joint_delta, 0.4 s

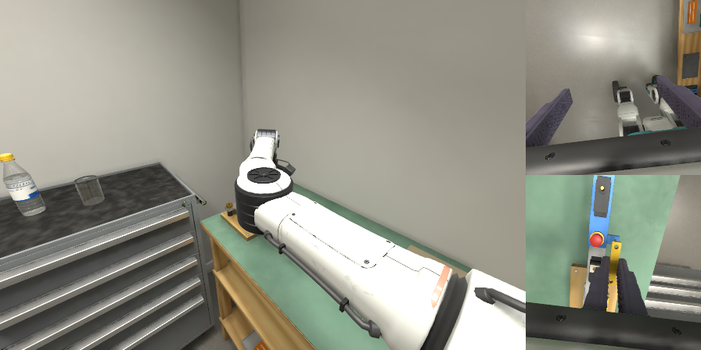R joints 90 -3 88 48 92 90 136, 593 -443 132, 3 1 -100, 1 100 1, 12. L joints 125 39 -99 102 -61 98 -117, 409 163 319, 0 0 -100, 0 -100 0, 128. Torso joints 408. Base. Head -40 25. Camera 141 -59 560, 70 -58 -42, -64 -77 0

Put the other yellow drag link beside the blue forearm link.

R494504502495502494501488 B500500500
